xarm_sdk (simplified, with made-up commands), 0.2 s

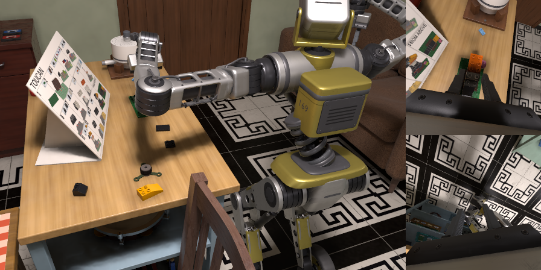R 269 -300 1026, 0 0 -100, -76 -65 0, 42. L 375 473 939, 57 4 -82, 7 -100 0, 39. Base. Camera -806 643 1509, 77 -27 -57, -31 -95 2
right.set_servo_cartesian([269.5, -300.1, 1025.8, -179.9, 0.1, -49.6])
right.set_gripper_position(324)
left.set_servo_cartesian([375.2, 472.6, 939.3, -179.9, -34.8, 3.8])
left.set_gripper_position(298)
base.move(0.0, 0.0, 0.0)

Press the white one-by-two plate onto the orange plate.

right.set_servo_cartesian([269.4, -300.4, 1025.7, -179.9, 0.1, -49.6])
left.set_servo_cartesian([375.1, 472.6, 939.2, -179.9, -34.8, 3.8])
left.set_gripper_position(325)
